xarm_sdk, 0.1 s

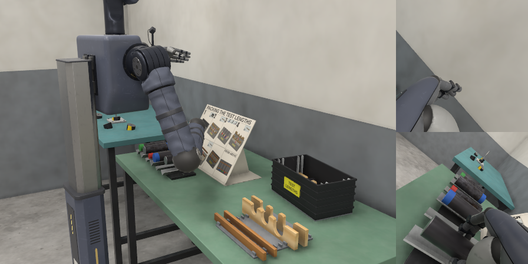R 334 25 79, 2 17 -99, 14 98 17, 31, tips 16 24 124, 23 70 126, 5 69 126, -10 42 56, -22 41 52. L 550 285 510, 68 -69 -24, -72 -70 -1, 96, tips 15 12 123, 21 -106 124, 4 -106 125, -13 -107 122, -28 -104 102. Base. Camera -540 -1343 637, 56 79 -26, 81 -58 -1
right.set_servo_cartesian([333.9, 24.7, 79.5, 170.3, -0.2, 171.8])
right.set_gripper_position(270)
right.move_thumb(15.6, 24.0, 124.3)
right.move_index(23.5, 69.7, 125.7)
right.move_middle(5.5, 69.4, 125.5)
right.move_ring(-10.3, 41.8, 56.5)
right.move_little(-21.6, 41.0, 51.8)
left.set_servo_cartesian([549.5, 285.4, 509.7, -178.5, -75.9, -47.2])
left.set_gripper_position(850)
left.move_thumb(15.0, 12.0, 123.1)
left.move_index(21.1, -105.6, 124.2)
left.move_middle(4.0, -106.2, 125.3)
left.move_ring(-12.6, -106.9, 121.5)
left.move_little(-28.1, -104.4, 102.2)
base.move(0.0, 0.0, 0.0)

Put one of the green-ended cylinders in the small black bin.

right.set_servo_cartesian([334.5, 6.3, 135.4, 170.3, -0.2, 169.8])
right.set_gripper_position(139)
right.move_thumb(17.6, 55.9, 112.3)
right.move_index(21.6, 51.6, 120.5)
right.move_middle(5.5, 55.4, 119.5)
right.move_ring(-10.6, 42.1, 55.9)
right.move_little(-21.6, 41.9, 51.0)
left.set_servo_cartesian([548.3, 285.9, 509.9, -178.4, -76.0, -47.3])
